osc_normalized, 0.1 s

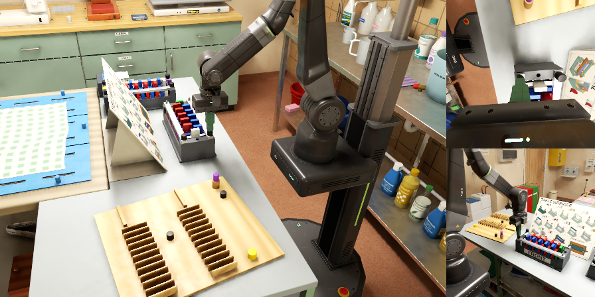R 415 -113 965, 0 0 -100, 100 2 0, 0. Base. Camera 730 931 1630, -27 -78 -57, -95 31 3

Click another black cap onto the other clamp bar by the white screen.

[-0.004, 0.000, -0.027, 0.000, 0.000, 0.000, 1.00, 0.000, 0.000, 0.000]
